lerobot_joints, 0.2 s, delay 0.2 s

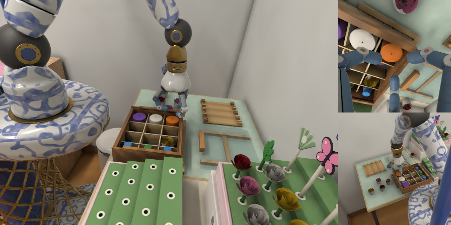R joints -45 27 -32 122 25 33 -3, 436 116 878, 6 0 -100, 100 -2 6, 46, tips 0 -31 132, 27 15 133, -27 15 133. Torso joints 524. Base. Camera 441 -452 1247, -3 83 -55, 99 9 8
{"j1.pos": -45.4, "j2.pos": 27.5, "j3.pos": -32.3, "j4.pos": 122.3, "j5.pos": 24.5, "j6.pos": 33.3, "j7.pos": -2.7, "grip.pos": 32, "thumb_x.pos": 0.0, "thumb_y.pos": -30.5, "thumb_z.pos": 132.1, "index_x.pos": 27.0, "index_y.pos": 15.3, "index_z.pos": 132.7, "middle_x.pos": -26.6, "middle_y.pos": 15.3, "middle_z.pos": 132.6, "t1.pos": 524.2, "forward.pos": 0.0, "left.pos": 0.0, "turn_left.pos": 0.0}

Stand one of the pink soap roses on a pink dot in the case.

{"j1.pos": -54.5, "j2.pos": 34.5, "j3.pos": -31.3, "j4.pos": 110.2, "j5.pos": 25.5, "j6.pos": 41.3, "j7.pos": 10.7, "grip.pos": 32, "thumb_x.pos": 0.0, "thumb_y.pos": -30.6, "thumb_z.pos": 132.2, "index_x.pos": 27.2, "index_y.pos": 15.2, "index_z.pos": 132.6, "middle_x.pos": -26.7, "middle_y.pos": 15.4, "middle_z.pos": 132.5, "t1.pos": 523.8, "forward.pos": -0.1, "left.pos": -0.1, "turn_left.pos": 0.0}
